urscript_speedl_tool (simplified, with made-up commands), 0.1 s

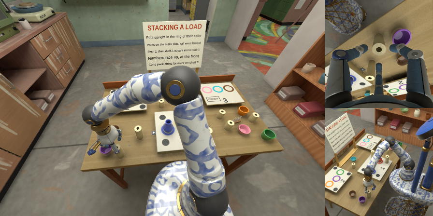R -242 602 280, 0 100 1, -58 -1 81, 58, tips 0 -37 147, 32 18 147, -32 18 146. Base. Head -6 49. Camera 738, 0 75 66, 100 0 0

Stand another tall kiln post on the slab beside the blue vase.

speedl(in_tool([0.003, -0.004, 0.059, 0.00, 0.00, 0.00]), a=5)
rq_move(151)
set_thumb([0.000, 0.000, 0.000])
set_index([0.000, 0.000, 0.000])
set_middle([0.000, 0.000, 0.000])
set_base([0.000, 0.000, 0.00])
set_head([0.00, 0.00])
